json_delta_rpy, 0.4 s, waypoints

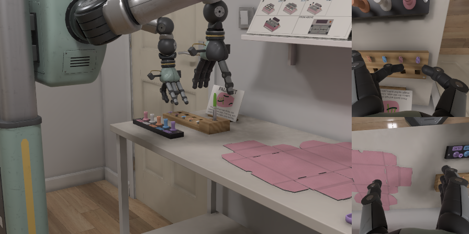R 463 -224 208, 0 0 -100, -1 100 0, 126, tips 0 -75 145, 23 74 147, 0 74 147, -23 74 147. L 570 193 73, -1 -10 -99, 12 99 -11, 35, tips 0 32 130, 23 -101 130, 0 -20 131, -23 -99 132. Base. Camera -445 -1340 448, 55 80 -23, 83 -56 -1

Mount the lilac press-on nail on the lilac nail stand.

{"right": {"position": {"x": 0.1, "y": -0.2, "z": -0.1}, "thumb": {"thumb_x": 0.0, "thumb_y": 0.1, "thumb_z": 0.0}, "index": {"index_x": 0.0, "index_y": -0.1, "index_z": 0.0}, "middle": {"middle_x": 0.0, "middle_y": -0.1, "middle_z": 0.0}, "ring": {"ring_x": 0.0, "ring_y": -0.1, "ring_z": 0.0}}, "left": {"position": {"x": 9.2, "y": 15.0, "z": -25.4}, "rotation": {"roll": 0.0, "pitch": 0.4, "yaw": 6.4}, "grip": 0.18, "thumb": {"thumb_x": 0.0, "thumb_y": -10.0, "thumb_z": -0.3}, "index": {"index_x": 0.0, "index_y": -1.1, "index_z": -1.0}, "middle": {"middle_x": 0.0, "middle_y": 2.7, "middle_z": 0.1}, "ring": {"ring_x": 0.0, "ring_y": -3.9, "ring_z": -3.7}}, "base": {"forward": -0.1, "left": -0.1, "turn_left": 0.0}}
